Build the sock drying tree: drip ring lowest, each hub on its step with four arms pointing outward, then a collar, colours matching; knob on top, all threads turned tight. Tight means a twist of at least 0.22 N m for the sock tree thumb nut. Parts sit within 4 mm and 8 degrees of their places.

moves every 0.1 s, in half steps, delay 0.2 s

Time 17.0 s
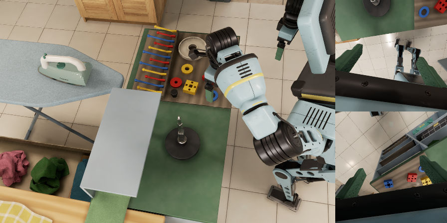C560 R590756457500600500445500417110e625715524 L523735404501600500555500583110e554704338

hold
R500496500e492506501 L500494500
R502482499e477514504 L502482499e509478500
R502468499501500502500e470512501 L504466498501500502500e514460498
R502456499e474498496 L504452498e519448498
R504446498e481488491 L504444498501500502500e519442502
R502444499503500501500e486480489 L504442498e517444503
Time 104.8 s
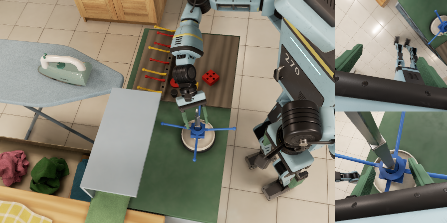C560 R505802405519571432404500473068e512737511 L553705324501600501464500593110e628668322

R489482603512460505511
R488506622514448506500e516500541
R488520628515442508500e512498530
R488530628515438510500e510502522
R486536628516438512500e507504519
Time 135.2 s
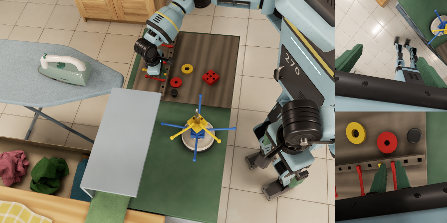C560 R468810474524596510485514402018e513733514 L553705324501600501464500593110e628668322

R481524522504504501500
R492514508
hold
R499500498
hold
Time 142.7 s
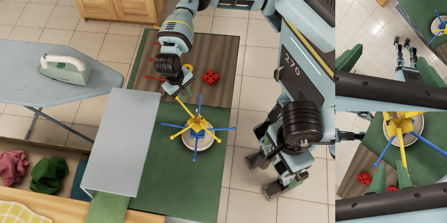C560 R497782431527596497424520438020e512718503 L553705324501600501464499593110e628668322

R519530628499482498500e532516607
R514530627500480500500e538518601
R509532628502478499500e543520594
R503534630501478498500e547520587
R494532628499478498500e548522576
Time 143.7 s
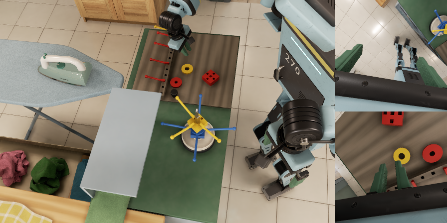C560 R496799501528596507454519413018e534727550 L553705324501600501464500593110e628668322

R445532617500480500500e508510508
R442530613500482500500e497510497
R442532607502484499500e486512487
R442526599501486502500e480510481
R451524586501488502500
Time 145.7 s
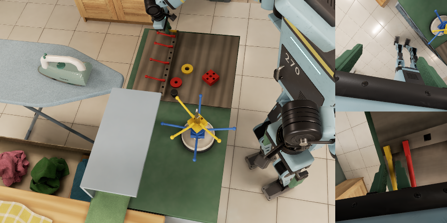C560 R474823551527595513477520405018e530738545 L553705324501600501464500593110e628668322

hold
hold
R500500500
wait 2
R500488500
R500476500
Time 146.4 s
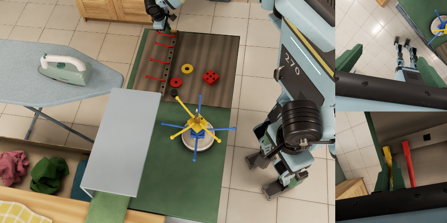C560 R474823551527595513477520405007e530738545 L553705324501600501464500593110e628668322

R500464500
R501460498500498500500
R507460479500490500500
R515464456500478500500e518474520
R524470429500458500500e517474518
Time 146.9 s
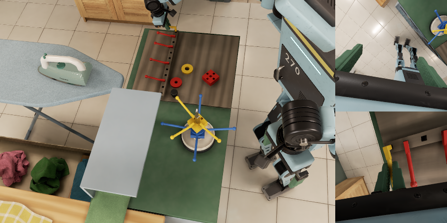C560 R474815550526596514478519404007e532735548 L553705324501600501464500593110e628668322

R528474407500440500500
R529476401500428500500
R529482403499424498500
R527482410499424498500
R524482414500424500500
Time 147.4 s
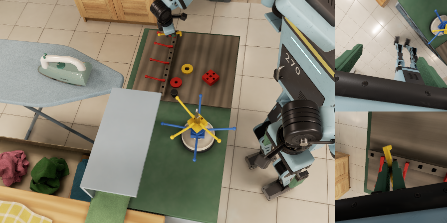C560 R482806526513596526535520409007e536730552 L553705324501600501464500593110e628668322

R523482417498422501500e492486492
R521482417498422499500
R521484419499424498500
R519484420500424500500
R520486422498422501500
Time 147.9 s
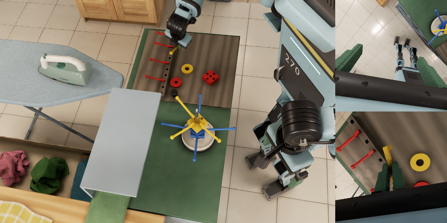C560 R488802505495596529584520450007e535727551 L553705324501600501464500593110e628668322

R522486421498422499500e487486483
R522484421499424498500e484482480
R522484421500424500500e484486480
R524486421498424501500e484490480
R523484419498422499500e483488478
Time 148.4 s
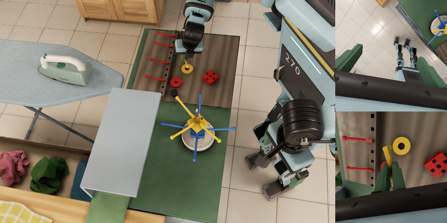C560 R494798484477596517596519520007e531724546 L553705324501600501464500593110e628667322

R523484419499422498500e480486472
R527484418499424498500e479486470
R529484417498424499500e480486466
R528482413498422499500
R530482413499422498500
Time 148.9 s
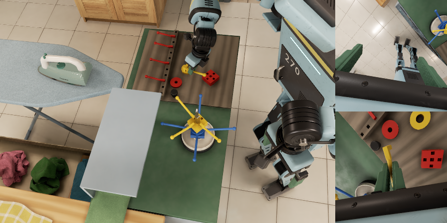C560 R502793459473596495552519584007e524720537 L553705324501600501464500593110e628668322

R533482410500422500500
R536482405498422501500
R537482401499424498500e473482433
R537480401499428498500e476480421
R537478403500436500500e478486419
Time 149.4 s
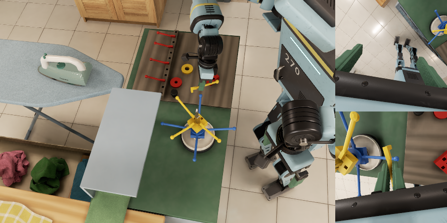C560 R511789437483596480488518598007e518717525 L553705324501600501464500593110e628668322

R530486415500450500500e481494424
R518496431499466498500e487502437
R500506454498482501500
R487514477
R489516491
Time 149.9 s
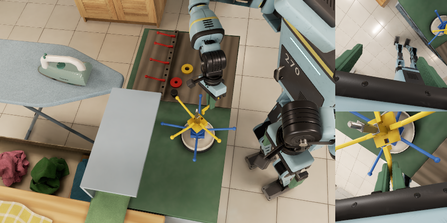C560 R518785413495597475444518581007e513714502 L553705324501600501464500593110e628667322

hold
hold
hold
R499504502499500498500
R499510502499500496500
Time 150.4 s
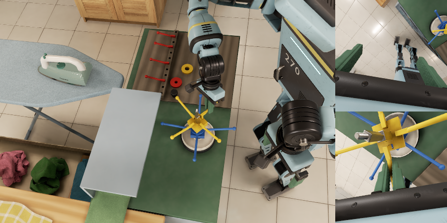C560 R517787412495596474444519581007e512716501 L553705324501600501464500593110e628668322

R499516502
R500516500
R502510499
hold
hold
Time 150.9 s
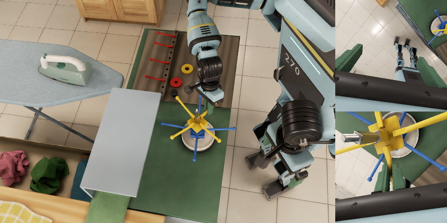C560 R516791412496596474445520581007e512718501 L553705324501600501464500593110e628668322

R500502500
R501508502
R502516501
R502518501
R502516501
hold
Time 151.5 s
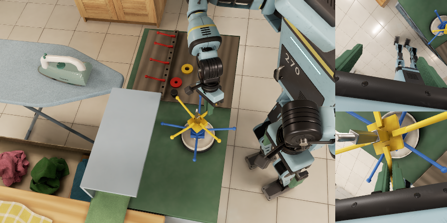C560 R516793412496596473445520581007e512719501 L553705324501600501464500593110e628668322

hold
R501502502502500499515
R500500500
hold
hold
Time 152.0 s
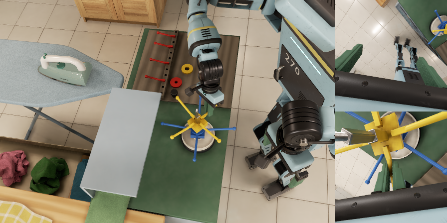C560 R516794412496596473445520581014e511720501 L553705324501600501464500593110e628668322

R500498500
hold
hold
hold
R502480508
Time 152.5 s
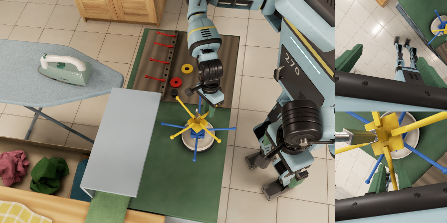C560 R516794412496596474445520581022e511720501 L553705324501600501464500593110e628668322

R497464518498502501500
R473476539497512505500e510482543
R444504561498524509500e512494557
R422524578499540513500e513508563
R410532587501554518540e515514560
